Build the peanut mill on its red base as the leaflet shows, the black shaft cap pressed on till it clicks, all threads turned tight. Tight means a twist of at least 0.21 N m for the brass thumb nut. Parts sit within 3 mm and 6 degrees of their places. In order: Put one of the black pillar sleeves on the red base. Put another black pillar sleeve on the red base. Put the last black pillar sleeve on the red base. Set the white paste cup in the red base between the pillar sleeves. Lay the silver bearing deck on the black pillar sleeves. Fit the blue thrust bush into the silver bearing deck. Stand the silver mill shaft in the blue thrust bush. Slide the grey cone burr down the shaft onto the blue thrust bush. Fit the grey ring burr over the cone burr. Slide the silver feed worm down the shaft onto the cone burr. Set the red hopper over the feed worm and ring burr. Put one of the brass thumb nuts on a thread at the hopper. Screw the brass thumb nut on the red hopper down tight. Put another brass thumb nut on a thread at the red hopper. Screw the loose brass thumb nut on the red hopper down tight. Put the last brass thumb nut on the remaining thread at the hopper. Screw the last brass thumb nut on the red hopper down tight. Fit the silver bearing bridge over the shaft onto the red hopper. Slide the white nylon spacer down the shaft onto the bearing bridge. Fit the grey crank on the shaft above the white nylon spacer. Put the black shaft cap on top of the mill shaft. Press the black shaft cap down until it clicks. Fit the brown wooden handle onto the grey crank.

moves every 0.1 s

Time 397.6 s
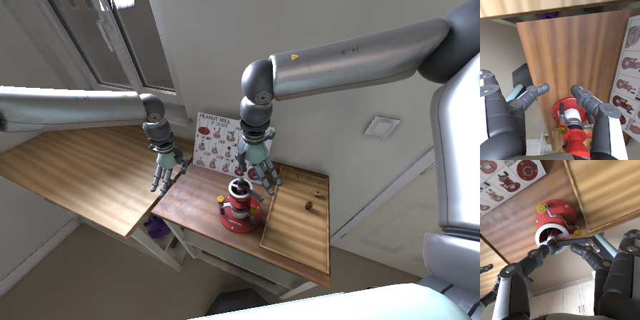C545 R511604339500600501574501433034t500473645i523599632m500525646r477601631e579511315 L435629354500600500551500586034t500527645i523399631m500475647r477399630e398526297

R546523501i500504496m500501500e535512495
R545525501m500501500e534515494
R545526500t500499500e534517493
R544525500e533518492
R544525500e531517490
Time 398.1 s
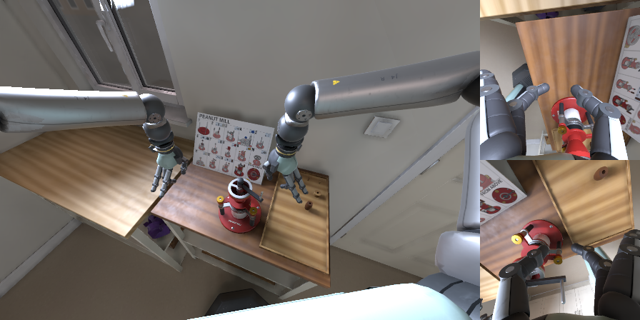C545 R536618340500600501574500433036t500472645i523600632m500526646r477601631e598519310 L435629354500600500551500586034t500527645i523399631m500475647r477399630e397526296

R545525500t500499500m500501500
R545525500
R544525501500499500500t500499500m500501500e531526486
R544525501m500501500e529528485
R544525501
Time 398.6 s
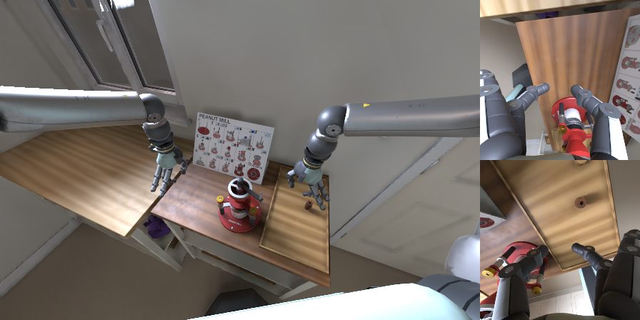C545 R560633341500600500575500434038t500471645i523600632m500527646r477601631e616531302 L435629354500600500551500586034t500527645i523399631m500475647r477399630e397526296

R541526501e522525485
R537528500t500499500m500501500e518526487
R528529500e513525491
R518528500e506522497
R509522499e500516502
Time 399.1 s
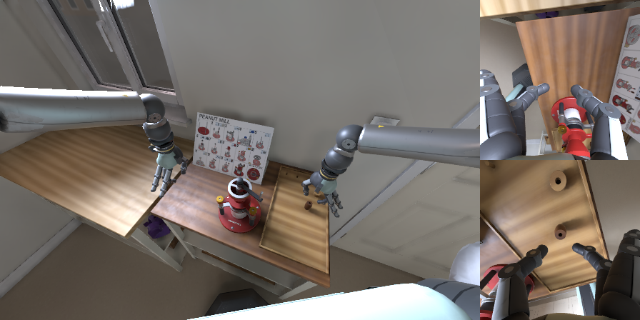C545 R578649341500600500575500434039t500471645i523599632m500528647r477601631e625544295 L435629354500600500551500586034t500527645i523399631m500475647r477399630e397526297

R502513499e500510502
R499505499e499508502
R499501499e500506501
R499500499
hold
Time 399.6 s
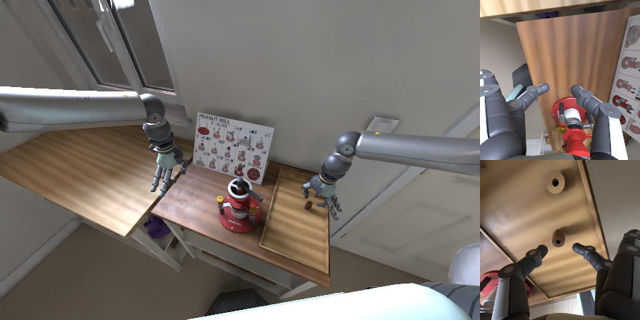C545 R579653341500600500575500434040t500471645i523599632m500528647r477601631e626548295 L435629354500600500551500586034t500527645i523399631m500475647r477399630e397526297

hold
hold
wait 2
R498498499
hold
R498498499
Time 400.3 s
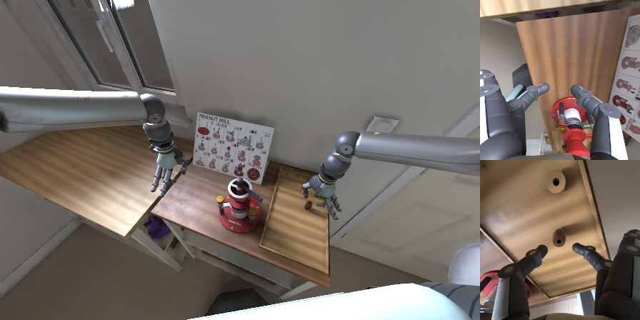C545 R578653342500600500575500434040t500471645i523599632m500528647r477601631e626548295 L435629354500600500551500586034t500527645i523399631m500475647r477399630e397526297

hold
hold
R500505499
R500511499
R499517499500499499500
R499519499
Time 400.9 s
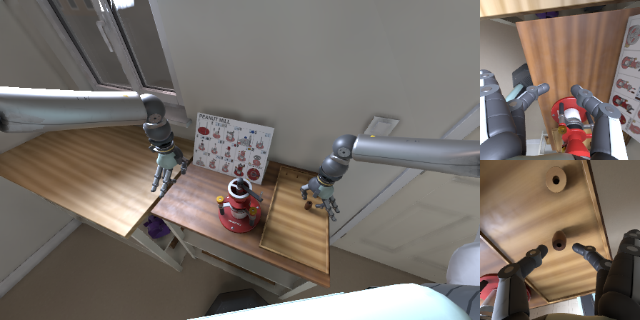C545 R578657342500600500575499434040t500471645i523599632m500528647r477601631e624550297 L435629354500600500551500586034t500527645i523399631m500475647r477399630e397526297

R499515499
R500510499
hold
hold
Rt500502500i500503497m500498500r500502498
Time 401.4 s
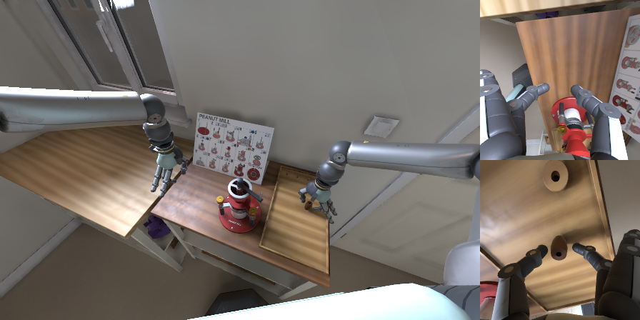C545 R578663342501600500576499435040t500471645i523599632m500528647r477601631e623552298 L435629354500600500551500586034t500527645i523399631m500475647r477399630e397526297

R499499499t500505500m500495500
Rt500509500m500492500
Rt500511500m500489500r500502498
Rt500502499m500497499
Rt500506498i500502498m500491497r500500499
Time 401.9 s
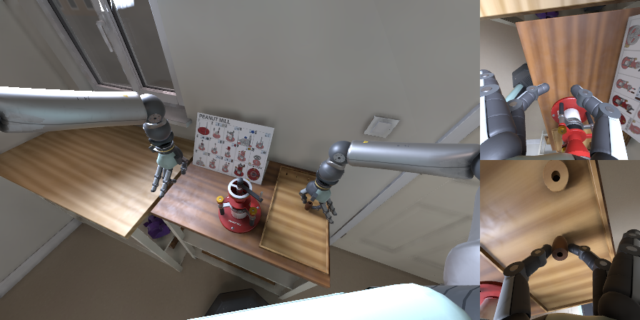C545 R578663342501600500576499435024t500478645i523599633m500520646r477600631e623552298 L435629354500600500551500586034t500527645i523399631m500475647r477399630e397526297

Rt500510496i500499501m500485494r500497502
Rt500513496i500496503m500481493r500494505
Ri500494504m500483494r500494504
Ri500494504r500496503
Ri500493504r500496502
Ri500493504r500494504
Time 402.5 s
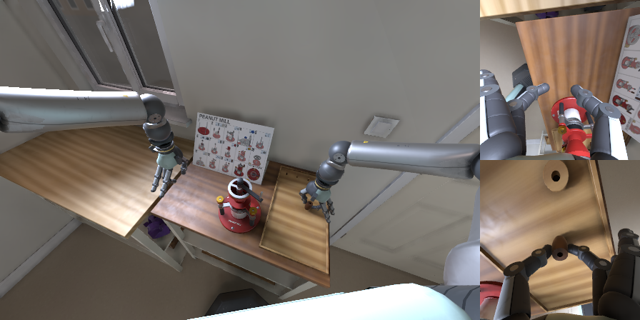C545 R578663342501600500576499435020t500480644i523591638m500518646r477591638e623552298 L435629354500600500551500586034t500527645i523399631m500475647r477399630e397526297

Ri500493504
R499498499i500493504r500494504
R498492498i500493504r500496502
R494483497i500493503r500498501
R484473494
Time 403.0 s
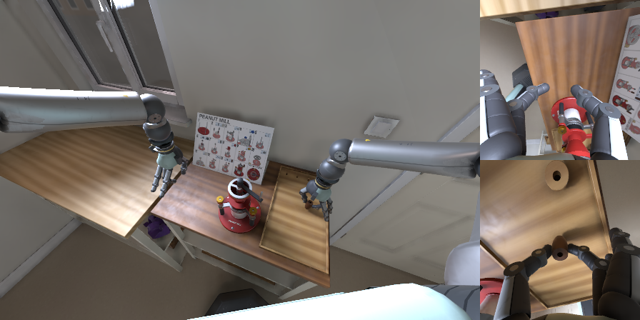C545 R577659341501600500576500435020t500480644i523581644m500518646r477584643e624551297 L435629354500600500551500586034t500527645i523399631m500475647r477399630e397526296

R475465490500500501500i500497501r500498501
R469461488
R466460487e488481511
R466461488
R466461488e483475513
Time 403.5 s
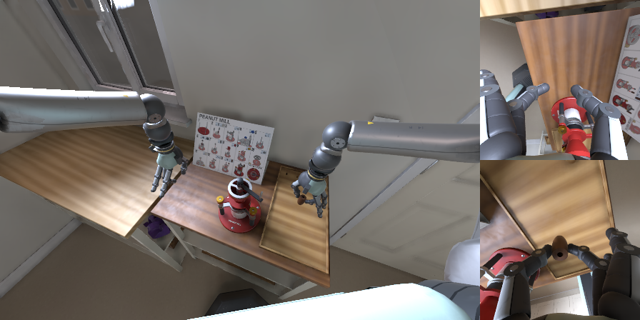C545 R561639336500600501576501435020t500480644i523578645m500518646r477582644e620542300 L435629354500600500551500586034t500527645i523399631m500475647r477399630e397526297

R466461487e482470512
R467460487e478466511
R467460487e477465509
R467461487499500501500e475463506
R467462488e475463503
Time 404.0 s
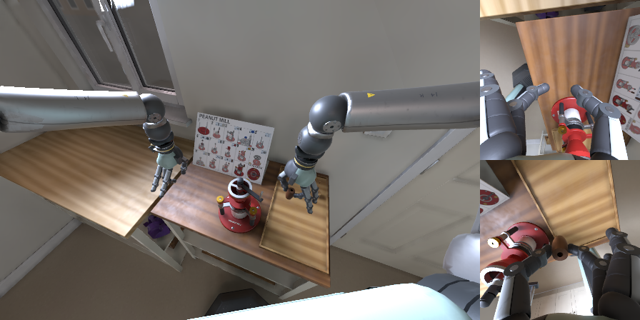C545 R543618330500600501575501434020t500480644i523578645m500518646r477582644e609523305 L435629354500600500551500586034t500527645i523399631m500475647r477399630e397526297

R467461488e474469503
R467461488e474469500
R467461488e473466496
R467463488e473470496
R468467488500499500500e475478499
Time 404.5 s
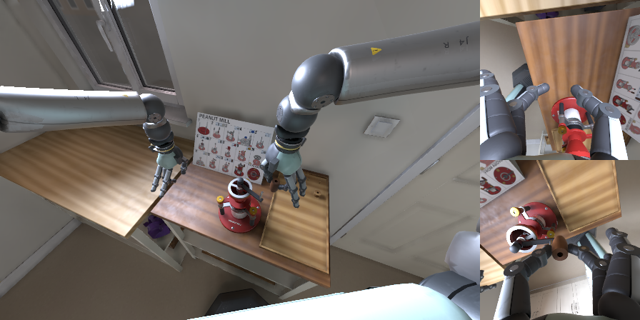C545 R525596324499600501575501434020t500480644i523578645m500518646r477582644e595505303 L435629354500600500551500586034t500527645i523399631m500475647r477399630e398526297

R473485489e478489505
R480504492e482499509
R489511496499500501500
R497511498
R501506499
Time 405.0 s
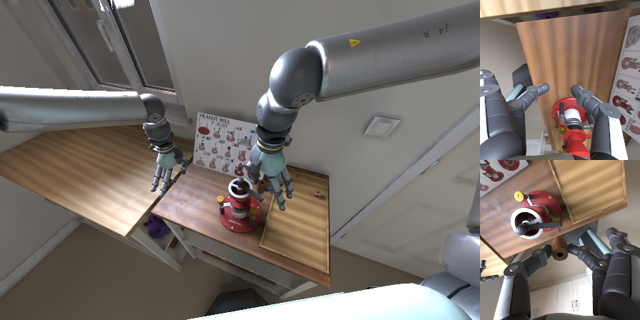C545 R516596321499600500576501434020t500480644i523578645m500518646r477582644e588503306 L435629354500600500551500586034t500527645i523399631m500475647r477399630e398526297

hold
hold
hold
hold
R500500499
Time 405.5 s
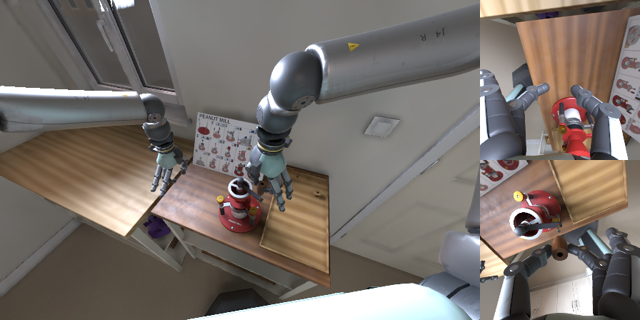C545 R516597321499600500576501435020t500480644i523578645m500518646r477582644e588503306 L435629354500600500551500586034t500527645i523399631m500475647r477399630e398526297

hold
R501501499
hold
hold
hold
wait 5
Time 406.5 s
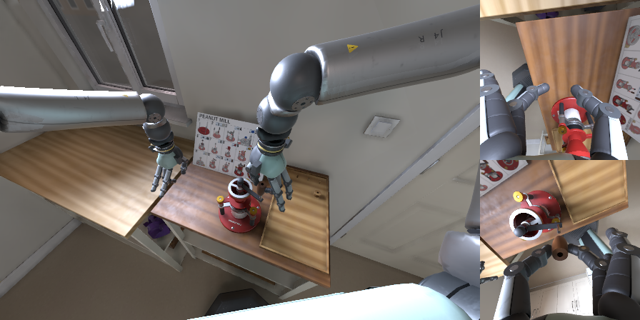C545 R516597321499600500576501435020t500480644i523578645m500518646r477582644e588504307 L435629354500600500551500586034t500527645i523399631m500475647r477399630e398526297

R504500502502500501500
R506502505503500502500
R506504504502500502500
R504506502501500502500
R502507501501500501500
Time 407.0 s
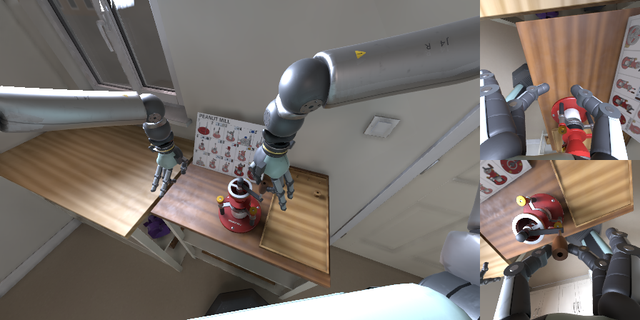C545 R518599323496600503576505435020t500480644i523578645m500518646r477582644e591506306 L435629354500600500551500586034t500527645i523399631m500475647r477399630e397526297

R501507499
R499506498
R499505498
R500503499
hold
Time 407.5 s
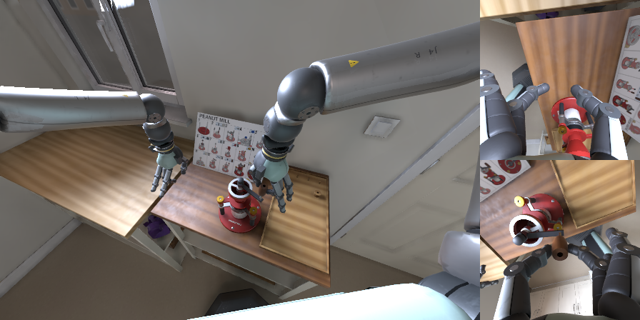C545 R518602323496600504576505435020t500480644i523578645m500518646r477582644e591507308 L435629354500600500551500586034t500527645i523399631m500475647r477399630e398526297

hold
hold
hold
hold
R500498498
hold
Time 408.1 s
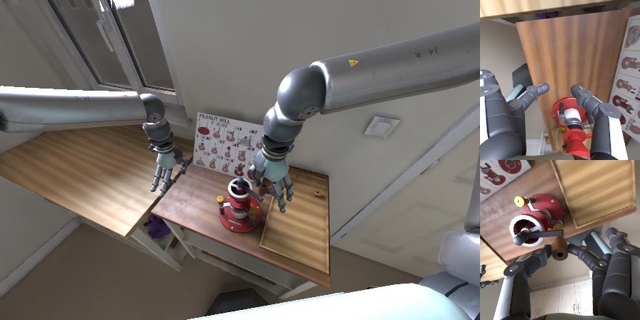C545 R518602323496600504576505435020t500480644i523578645m500518646r477582644e591507307 L435629354500600500551500586034t500527645i523399631m500475647r477399630e398526297

hold
hold
hold
R500505499
R499512499
R499516499
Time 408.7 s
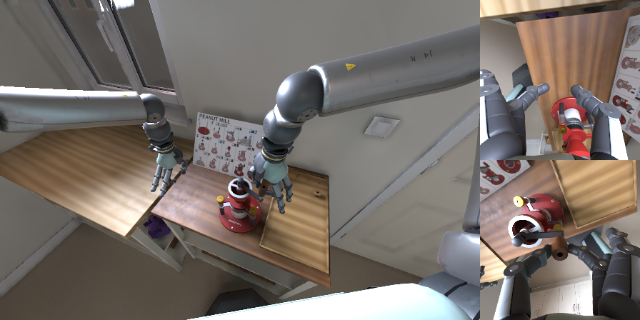C545 R518605323496600504576505435020t500480644i523578645m500518646r477582644e591509309 L435629354500600500551500586034t500527645i523399631m500475647r477399630e397526297

R499517500
R500513500e496505505
R500508499
R500503498
hold
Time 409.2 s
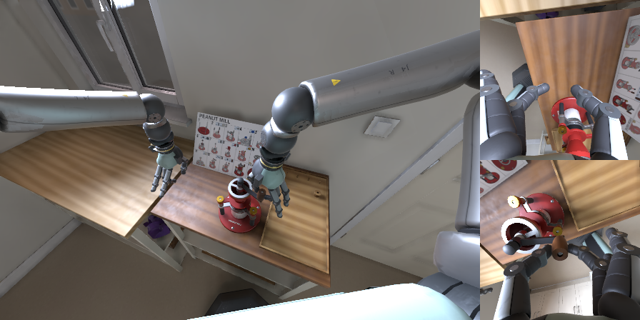C545 R518611323496600504576505435020t500480644i523578645m500518646r477582644e589511311 L435629354500600500551500586034t500527645i523399631m500475647r477399630e397526296

hold
hold
R504499504500492500500
R508499510500484500500
R509499513501481500500
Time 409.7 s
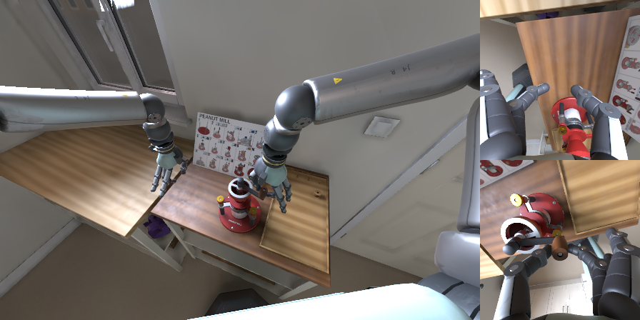C545 R520611326496600503585505447020t500480644i523578645m500518646r477582644e591512310 L435629354500600500551500586034t500527645i523399631m500475647r477399630e398526297

R508499513501481500500
R507499512500481500500
R505499511500483500500
R502499504501494500500
R499499495501505500500
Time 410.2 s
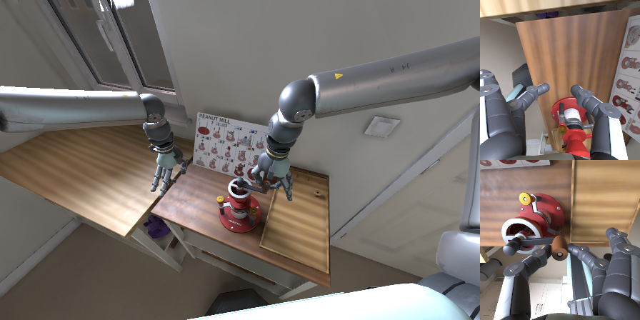C545 R522611331495600502595505468020t500480644i523578645m500518646r477582644e593512310 L435629354500600500551500586034t500527645i523399631m500475647r477399630e397526296

R499499494500506500500
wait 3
Rt500506498m500492497
Rt500499500m500499500
Rm500501500
Rt500499500
Rt500499500m500501500
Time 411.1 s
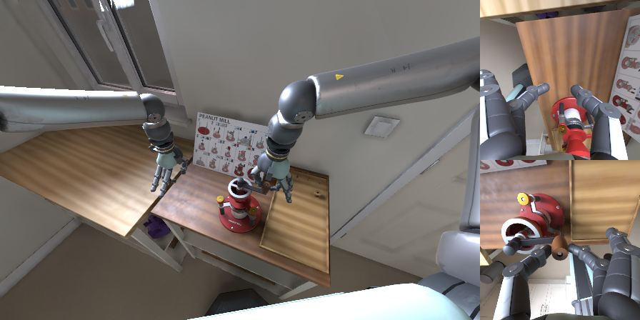C545 R522611330495600502593505465024t500478644i523578645m500520646r477582644e593512310 L435629354500600500551500586034t500527645i523399631m500475647r477399630e397526297

Rt500499500i500502499m500501500r500501499
Rt500495500i500503499m500505500r500503499
Rt500492500i500513493m500507500r500511493
Rt500493500i500517490r500512492
Ri500516490r500512491
Ri500513491m500502500r500511491
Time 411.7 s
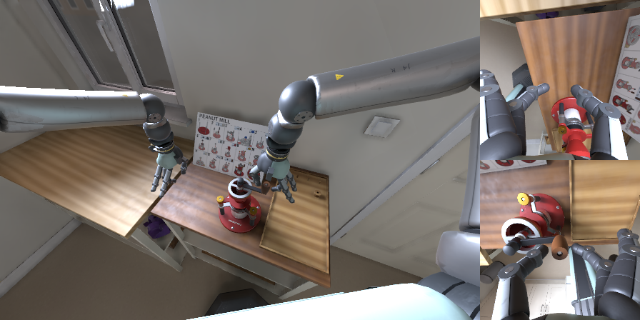C545 R522611330495600502593505465037t500471645i523593636m500527646r477590639e593512310 L435629354500600500551500586034t500527645i523399631m500475647r477399630e397526297

Ri500508494r500509493
Ri500506495r500505496
hold
Rr500504497
hold
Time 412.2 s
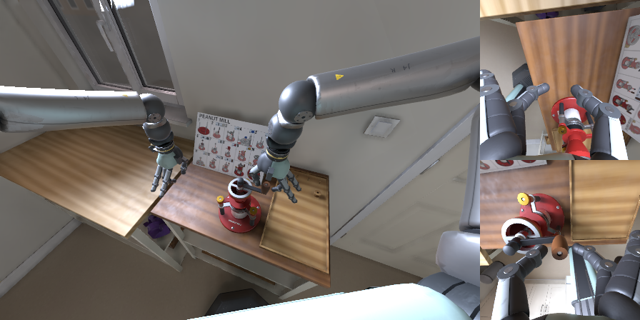C545 R522611330495600502593505465039t500470645i523602629m500527646r477597634e593512310 L435629354500600500551500586034t500527645i523399631m500475647r477399630e397526297

Rr500504497
R500496498r500504496e498496499
R500489498e500492496
R503479496t500498500m500502500r500503497
R509469493
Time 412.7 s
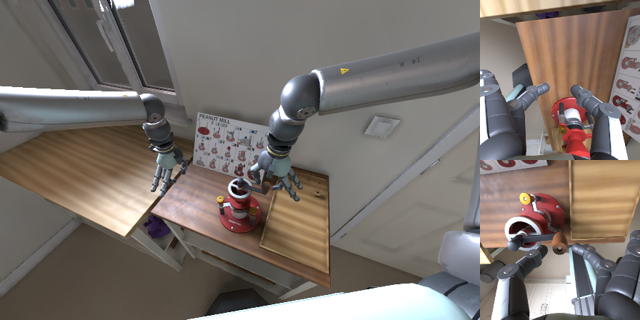C545 R523606330495600502593505465039t500470645i523603629m500528646r477599633e594510307 L435629354500600500551500586034t500527645i523399631m500475647r477399630e398526296

R516467489500500499500t500496500m500504500
R523475485m500504500
R527486483499500498500t500496500
R528494483t500495500m500505500
R527498483t500496500m500503500e521503483
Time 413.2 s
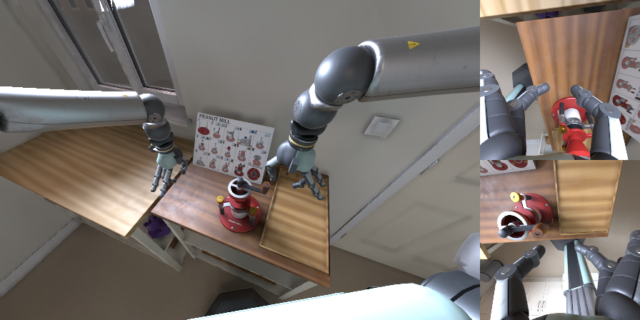C545 R535595323497600502593504464049t500466645i523603629m500532646r477599632e606507297 L435629354500600500551500586034t500527645i523399631m500475647r477399630e397526297

R527500482499500498500t500494500m500506500r500504496
R527501481t500497500m500503500
R527502481499499498500t500495500m500506500
R526504483t500497500m500503500
R522508486500500498500t500494500m500505500
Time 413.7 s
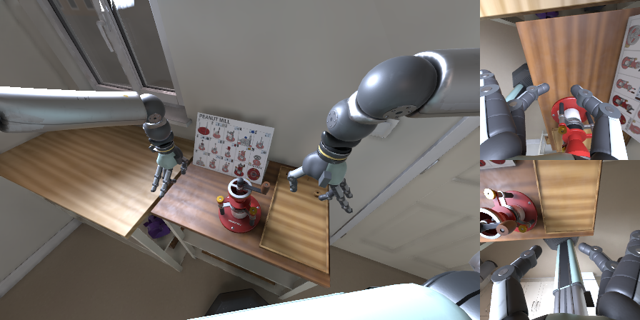C545 R550597314499600500594501465061t500460645i523603629m500539646r477599632e619512288 L435629354500600500551500586034t500527645i523399631m500475647r477399630e397526297

R514511490m500504500
R506510495
R500507498
hold
hold
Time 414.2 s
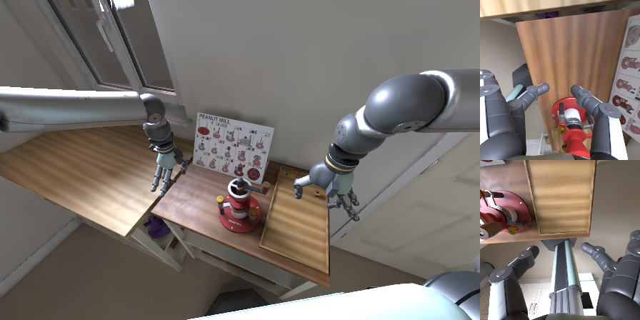C545 R554601311500600500594500465068t500456645i523603629m500542646r477599632e622515286 L435629354500600500551500586034t500527645i523399631m500475647r477399630e397526297

hold
hold
hold
hold
hold
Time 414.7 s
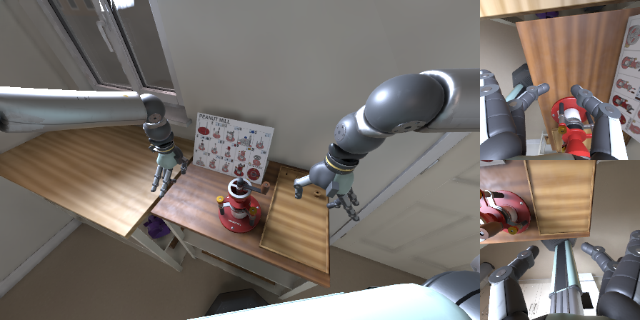C545 R554601311500600500594500465069t500456645i523603629m500542646r477599632e622515287 L435629354500600500551500586034t500527645i523399631m500475647r477399630e397526297

hold
hold
hold
hold
hold
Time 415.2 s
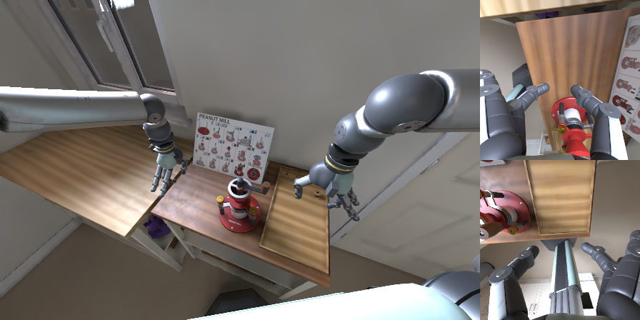C545 R554601311500600500594500465069t500456645i523603629m500542646r477599632e622515286 L435629354500600500551500586034t500527645i523399631m500475647r477399630e397526297

done
